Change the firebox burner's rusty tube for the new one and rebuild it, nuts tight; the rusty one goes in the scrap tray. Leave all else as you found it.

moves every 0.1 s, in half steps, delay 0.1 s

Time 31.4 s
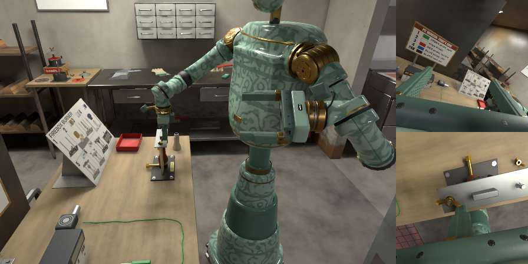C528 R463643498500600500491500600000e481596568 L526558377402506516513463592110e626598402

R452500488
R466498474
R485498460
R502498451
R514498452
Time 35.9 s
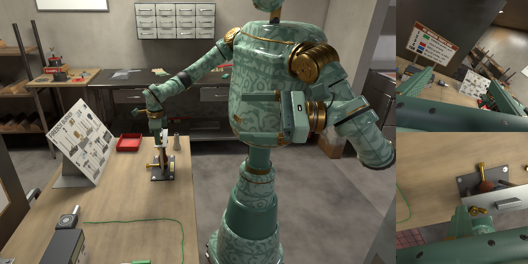C528 R459642486500600501491499600000e481594555 L525558377402506516513463592110e626598403

R536500528
R515500542e503510542
R498500551
R488500550
R472500534
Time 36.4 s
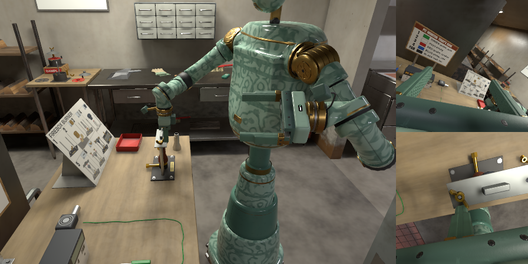C528 R466642493500600500491500600000e482597564 L525558377402506516513463592110e626598403

R458500515
R449500498
R452498490
R470498484
R486494482
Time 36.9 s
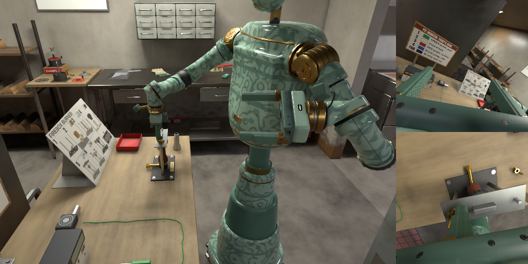C528 R456642497500600500491500600000e480595565 L525558377402506516513463592110e626598403

R492476487
R497460494498500500536
R523468491
R546494484500500500500
R541524487
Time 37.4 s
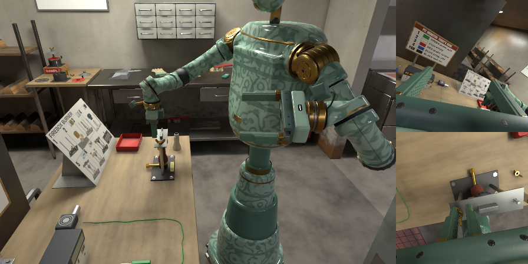C528 R455637494500600499491501600031e478592562 L525558377402506516513463592110e626598403

R518542496e521530493
R502540502
R498526502
R500510500
hold
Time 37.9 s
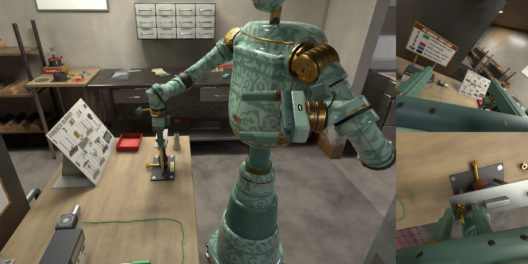C528 R460644492500600500491500600036e482597561 L525558377402506516513463592110e626598403

R502500500
R500500500500500500464
hold
hold
hold
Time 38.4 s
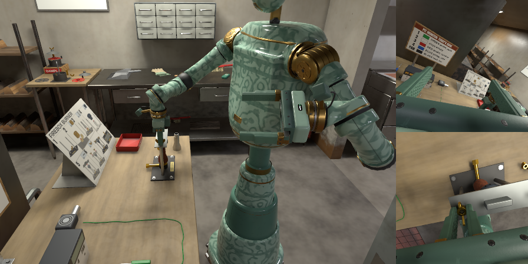C528 R460645492500600500491500600017e482597561 L525558377402506516513463592110e626598403

R500500502500498502500
R500498502500484500500
R500496500500468500500
R500492500500462500500
R500488500500462500500
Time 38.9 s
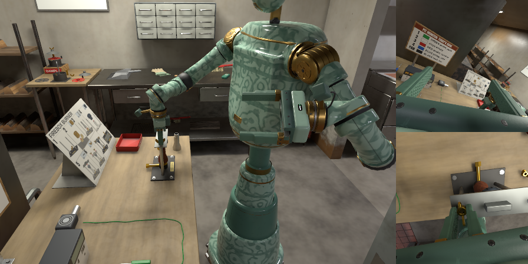C528 R460644492500600500476500597017e482597561 L525558377402506516513463592110e626598403

R500492502500476500500
hold
R500500500
hold
R502496498
R511480493
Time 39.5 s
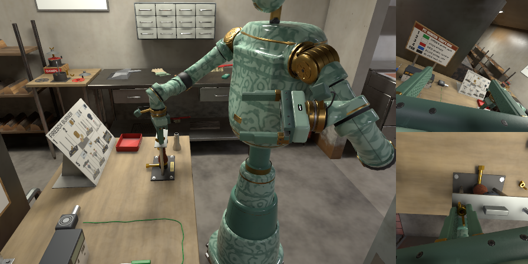C528 R460643492500600500463500593017e481596561 L525558377402506516513463592110e626598403

R526468483
R550480461500498500500
R574504444
R581532439
R572556447e540540453
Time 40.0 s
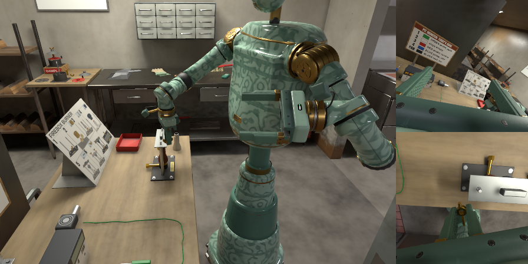C528 R472641483500600500462500593017e481595556 L525558377402506516513463592110e626598403

R552580461
R533598478
R517606490
R508610497
R502610502
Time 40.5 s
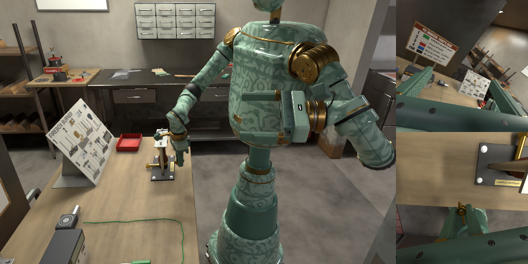C528 R482664475501600501462500593017e492605547 L525558377402506516513463592110e626598402

R500606502498498502500
R498590502
R498570502
R499548504
R499530504498500500521
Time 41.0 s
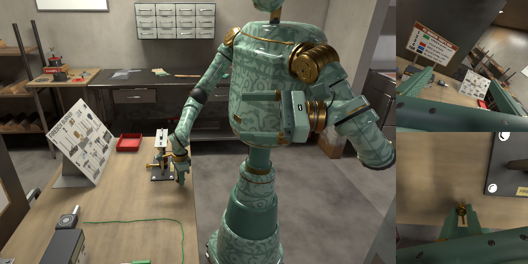C528 R482687475500600500461500592017e499610542 L525558377402506516513463592110e626598402

R498514502
hold
hold
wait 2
R500472500
R498440502500500502526
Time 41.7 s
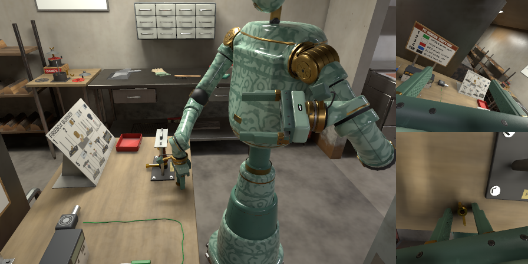C528 R482689475500600500461500592038e500610542 L525558377402506516513463592110e626598403

R497410508501502504500
R497398521501504508500
R493398539500508514500
R489404560497510523500
R485418576496512529500
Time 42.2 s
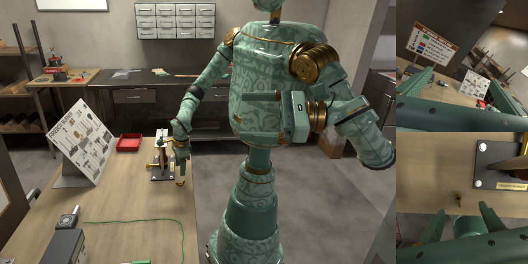C528 R481668479493600499464499593064e495609552 L525558377402506516513463592110e626598403

R481430585496514535500
R470436580496516535500
R458436568494516535500
R445436555493516537500e497486555
R435436545491516537500
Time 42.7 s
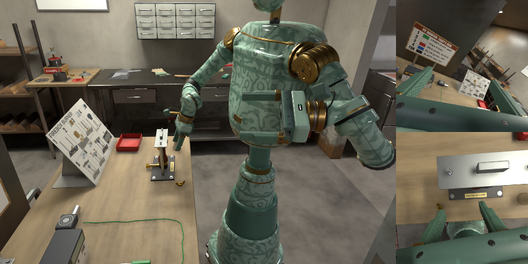C528 R475649499465594496477496597064e491606573 L526558377402506516513463592110e626598403

R430436537490514535500
R429440529490512534500
R446466519493510525500
R467492512496506515500
R487504506499502506500
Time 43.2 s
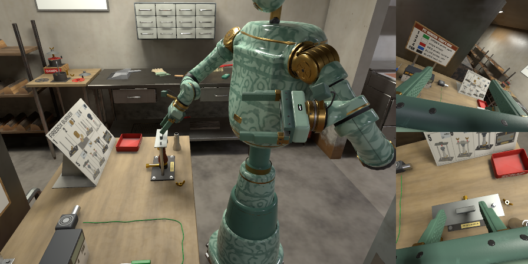C528 R458635507439579494489500599064e489601583 L525558377402506516513463592110e626598403

hold
hold
hold
R500520500
R500540498500502500500
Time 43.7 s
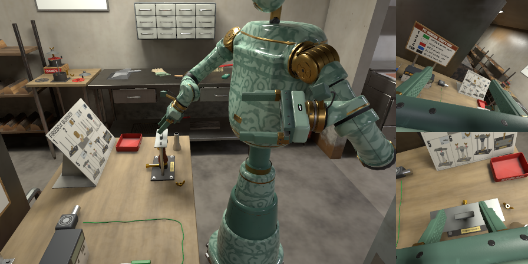C528 R456636508437577494490500600064e489601584 L525558377402506516513463592110e626598403

R500544498
R500534500
R500518500
hold
hold
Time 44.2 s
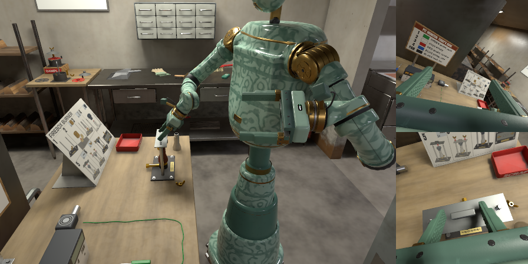C528 R456644507437577495491500600064e490602583 L525558377402506516513463592110e626598403

R500498502500500500460
R500500502500500500460
R500500500500500500460
R500500500500500500490
R500500500500500500490
R500500500500500500490
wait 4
R500474500
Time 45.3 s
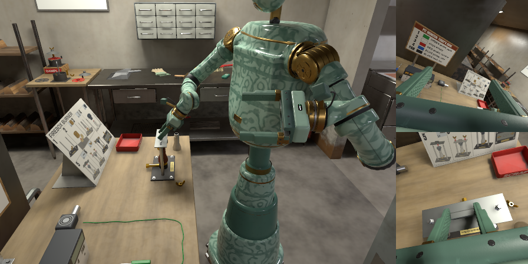C528 R456644507437577495491500600044e490602583 L525558377402506516513463592110e626598403

R506452501
R537466503
R573500507
R592530509
R588550509
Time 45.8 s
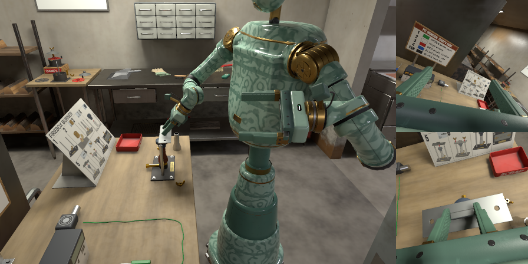C528 R463639508437578494491500600044e492604584 L525558377402506516513463592110e626598403

R571574507
R551590506
R531600504500498500500
R515602504
R506604503e500506484
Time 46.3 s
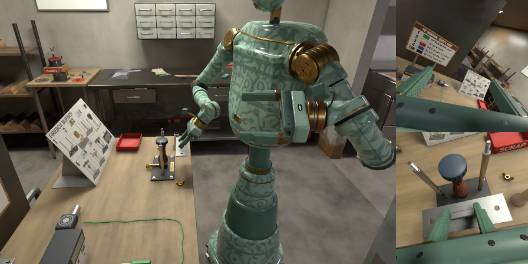C528 R479659510437577495491500600044e501611584 L525558377402506516513463592110e626598403

R502600502e499508478
R500580500e503508477
R500562502e506508481
R500542502
R500528502500500500520
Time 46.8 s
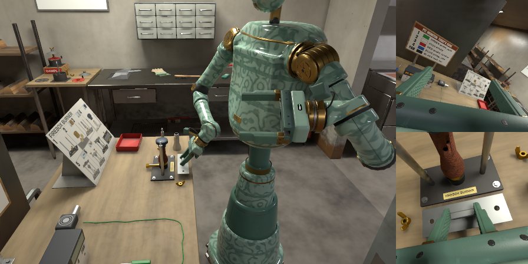C528 R480683510437577494491500600044e502613579 L525558377402506516513463592110e626598403

R500512500
hold
hold
hold
hold
R500476500
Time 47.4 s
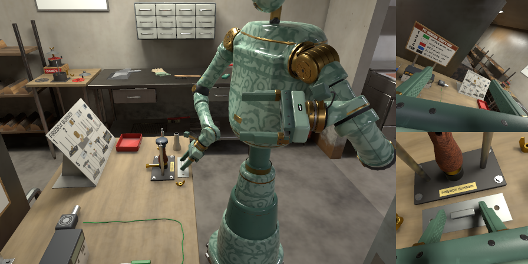C528 R480687510437577494491500600064e502614578 L525558377402506516513463592110e626598403

R498448500
R492424499
R481412496500500500509
R463410495
R447414495e465472508
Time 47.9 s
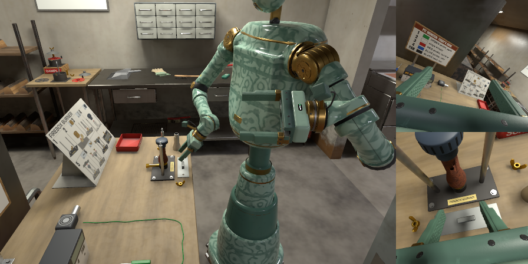C528 R478670510437577494491500600073e501611582 L526558377402506516513463592110e626598403

R436418492
R433420492
R431420493500502500500
R437430494
R455474496
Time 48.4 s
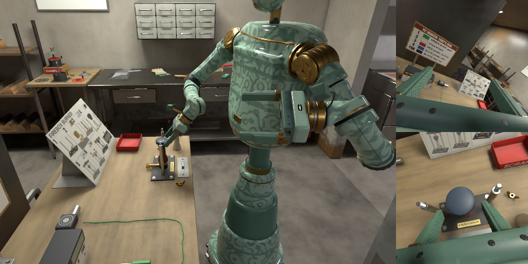C528 R461650508437577494491500600073e491604584 L525558377402506516513463592110e626598402

R475522497
R490540499
R498532500
R500518502
hold
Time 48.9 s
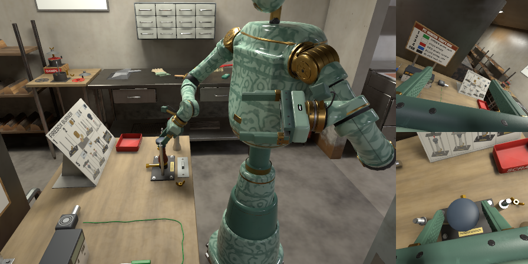C528 R456654507437577495491500600073e490602583 L525558377402506516513463592110e626598402

hold
R502498500500500500460
R502498500500500500460
R500500500500500500460
R500500500500500500490
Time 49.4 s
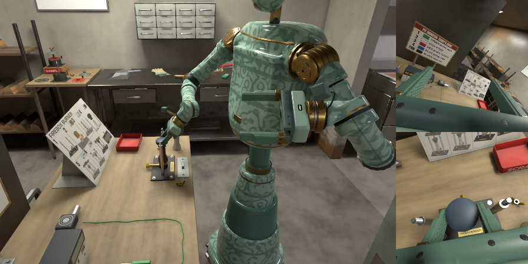C528 R456654507437577495491500600055e490602583 L525558377402506516513463592110e626598402

R500500500500500500490
R500500500500500500490
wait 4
R500472500
R500440498
R497408488
R495398474500498500500
R487420443500496500500
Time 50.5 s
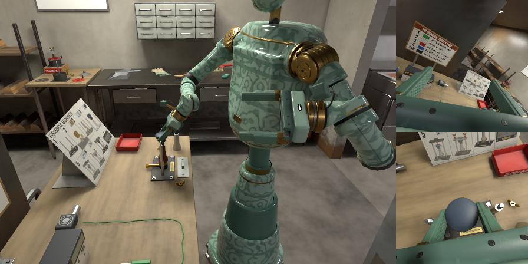C528 R456644507437577495491500600055e488601583 L525558377402506516513463592110e626598402

R479454414500494500500e476490420
R479496398500492502500
R483528395498490502500
R499550399498490502500
R514558405498490500500
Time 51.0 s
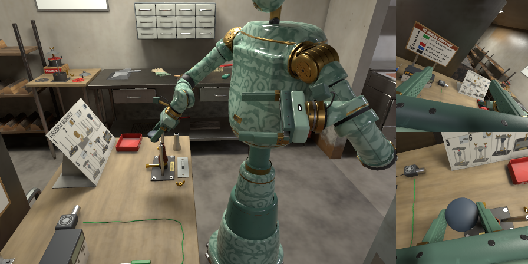C528 R452637486437577492486499599055e484599564 L525558377402506516513463592110e626598403

R534568419498488500500
R542578436498488500500
R539592457500490502500
R527602474
R515608490498496500500
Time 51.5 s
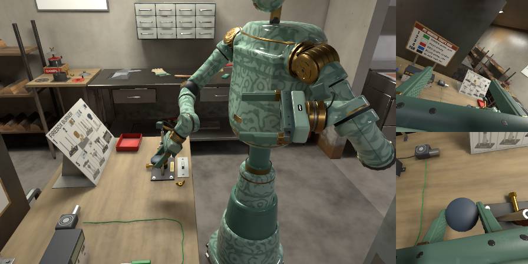C528 R458656467438577486478499597055e490603546 L525558377402506516513463592110e626598403

R508606499
R504592501
R504572501
R504548501
R502530502500500500518
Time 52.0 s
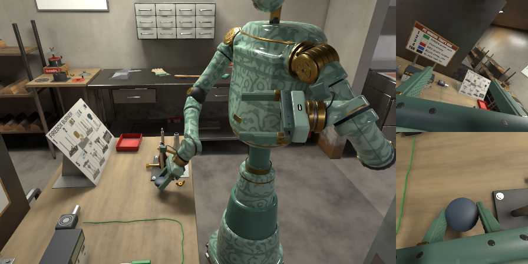C528 R460681465438577485476500597055e498607539 L525558377402506516513463592110e626598403

R500514502
hold
hold
hold
hold
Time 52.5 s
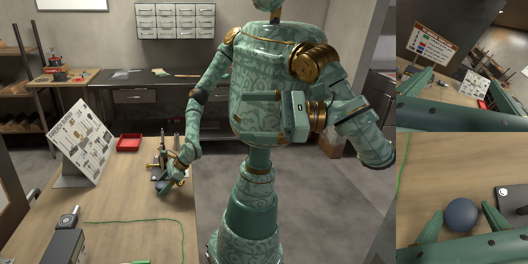C528 R460685465438577485476500597073e500608537 L525558377402506516513463592110e626598403

R502474500
R500444500500500500479
R498416502e464486535
R499402504e462482535
R497392508500502500500
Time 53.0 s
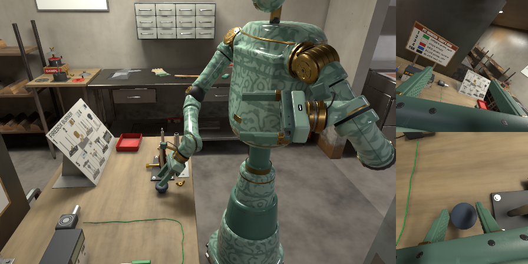C528 R460673466438577485476500597052e496606541 L525558377402506516513463592110e626598403

R496390517
R495392527500504500500
R495396539
R493406555502506500500
R491416570502508500500
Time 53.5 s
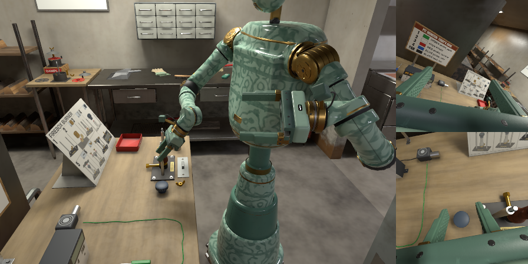C528 R460646472438577485478500597052e489603552 L525558377402506516513463592110e626598403

R489434586500512500500
R486452599500512500500
R485476607502512500500
R485500607502512502500
R489540588500510502500
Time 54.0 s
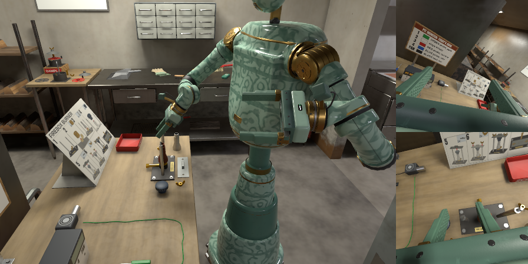C528 R457633496437577491486500599052e487602570 L525558377402506516513463592110e626598403

R492572564500508500500
R497596537
R500602516502502500500e511510507
R501596504
R502584500
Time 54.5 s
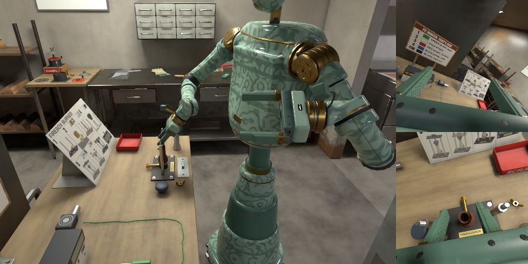C528 R455654507437577495491500600052e490602583 L525558377402506516513463592110e626598403

R502562500
R502540500
R502518500
hold
R500500500
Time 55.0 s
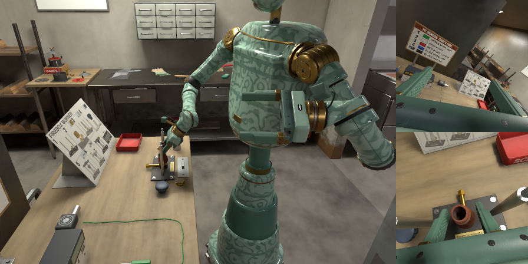C528 R455666507437577495491500600052e492605581 L525558377402506516513463592110e626598402

R500500500500500500460
R500500502500500500460
R500498500500500500460
R500498500500500500490
R500498500500500500490
R500498500500500500490
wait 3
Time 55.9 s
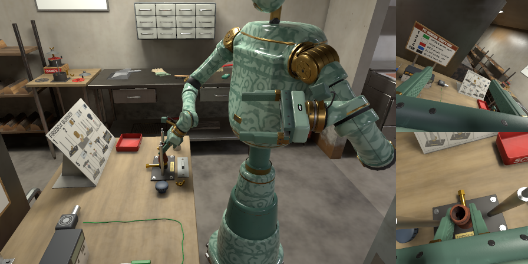C528 R455666507437577495491500600029e492605581 L525558377402506516513463592110e626598403

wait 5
R502468500
R500436502
R493410505
R481396510
R463398523500502500500
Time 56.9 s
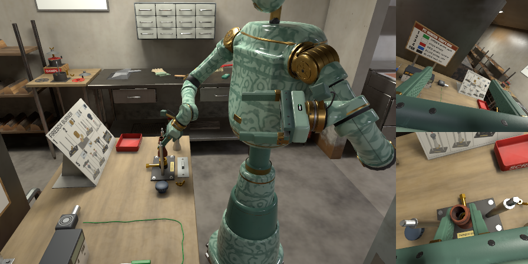C528 R455656508437577494491500600029e490603583 L525558377402506516513463592110e626598402

R440414536
R422450550500504500500
R409482558
R405510562
R406524566500502502500
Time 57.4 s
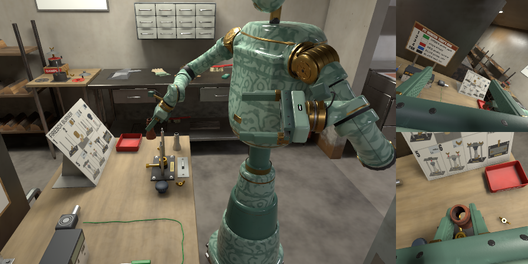C528 R439639518437578496493500600029e485592592 L525558377402506516513463592110e626598403

R412532570500504502500
R417534573
R425536578500504500500
R430536585
R439538590500504500500
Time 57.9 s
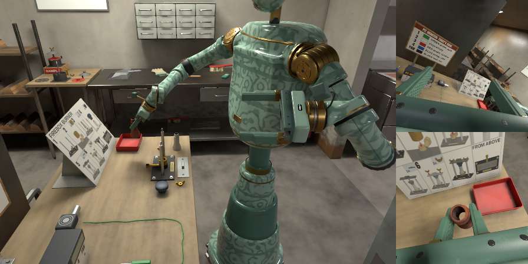C528 R416648535437578498496500600029e485587598 L525558377402506516513463592110e626598403

R446540596
R452540595500504502500
R457540590
R470540566502502500500
R483536540502502500500
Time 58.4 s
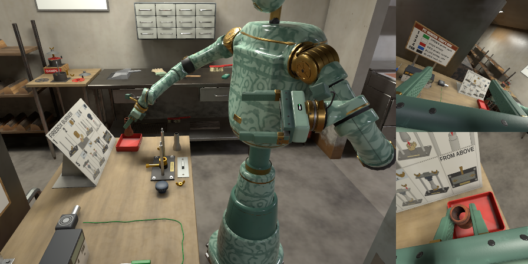C528 R401658558437577499499500600029e486585602 L525558377402506516513463592110e626598402

R496522515
hold
hold
hold
R505520493
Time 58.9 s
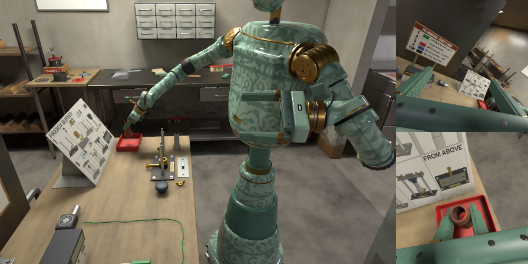C528 R399663563437577501500499600029e486587601 L525558377402506516513463592110e626598402

R506542487
R507552489
R505546495
R504536499
R502524500500500500524
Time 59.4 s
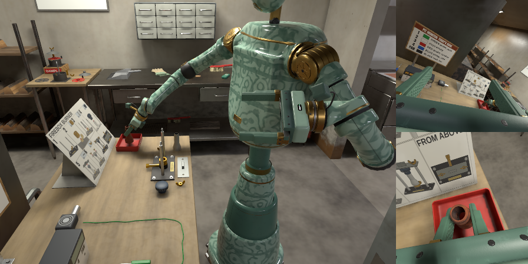C528 R399673561437577501500499600029e486592595 L525558377402506516513463592110e626598402

R502512500
hold
hold
hold
hold
R500474500
